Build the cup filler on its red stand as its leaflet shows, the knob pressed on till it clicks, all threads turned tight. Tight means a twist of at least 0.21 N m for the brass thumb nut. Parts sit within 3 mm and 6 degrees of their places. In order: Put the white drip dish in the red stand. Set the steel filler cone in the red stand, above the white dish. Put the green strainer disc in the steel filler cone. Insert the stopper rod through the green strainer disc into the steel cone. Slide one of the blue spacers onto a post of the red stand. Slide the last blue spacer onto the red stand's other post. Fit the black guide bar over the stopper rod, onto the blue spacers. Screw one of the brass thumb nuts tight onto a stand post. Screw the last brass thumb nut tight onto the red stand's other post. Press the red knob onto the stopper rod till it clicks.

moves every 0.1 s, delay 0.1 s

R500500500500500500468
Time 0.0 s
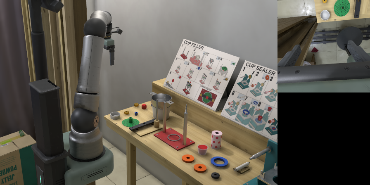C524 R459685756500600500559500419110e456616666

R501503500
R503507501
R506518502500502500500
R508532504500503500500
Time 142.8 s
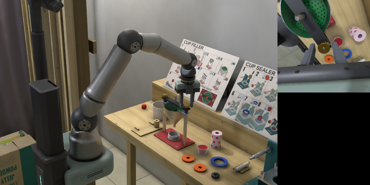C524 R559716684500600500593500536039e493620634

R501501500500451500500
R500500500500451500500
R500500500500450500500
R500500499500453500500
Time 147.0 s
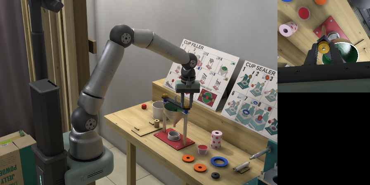C524 R560716683500600500402500518028e483619653

R500501500500550500500
R499501500500532500500e499500503
hold
hold
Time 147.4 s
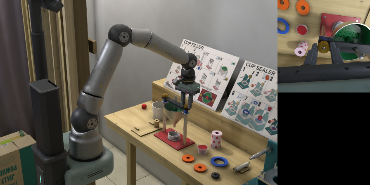C524 R560716684500600500428500569027e483619655

R500500500
R500500500500501500500
R500500500500506500500
R499500500500511500500
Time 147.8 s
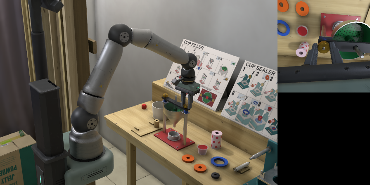C524 R560716684500600500429500571027e483619655

R499500500500508500500
hold
hold
R500500501500500500513
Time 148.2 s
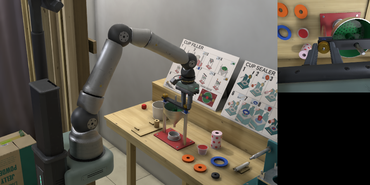C524 R559716683500600500436500577026e482619655

hold
hold
hold
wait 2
R500492499
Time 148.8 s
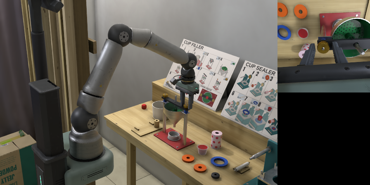C524 R559716684500600500436500577039e482619656

R500483500
R498474504500499500500
R495471510500497500500
R490476522500495500500
